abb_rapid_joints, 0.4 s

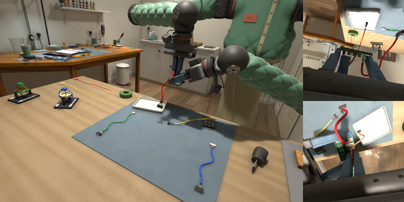R joints 79 43 -84 107 -101 91 -121, 759 -166 155, 3 -2 -100, 6 -100 2, 5. L joints 43 18 -47 97 79 -62 143, 775 -158 143, 4 -87 -49, 100 5 0, 59. Torso joints 702. Camera 1342 119 338, -75 -50 -43, -58 81 6
T_ROB_R: MoveAbsJ [78.9,43.4,-84.1,106.7,-100.8,90.7,-120.9], vmax, fine, tool0;
T_ROB_R: g_MoveTo 5.3;
T_ROB_L: MoveAbsJ [43.0,17.5,-46.8,96.9,79.5,-61.8,142.6], vmax, fine, tool0;
T_ROB_L: g_MoveTo 58.9;
Set_torso [701.5];

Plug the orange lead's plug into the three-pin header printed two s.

T_ROB_R: MoveAbsJ [78.9,43.4,-84.0,106.7,-100.7,90.7,-120.8], vmax, fine, tool0;
T_ROB_R: g_MoveTo 20.4;
T_ROB_L: MoveAbsJ [43.0,17.5,-46.9,96.9,79.3,-61.7,142.6], vmax, fine, tool0;
T_ROB_L: g_MoveTo 49.1;
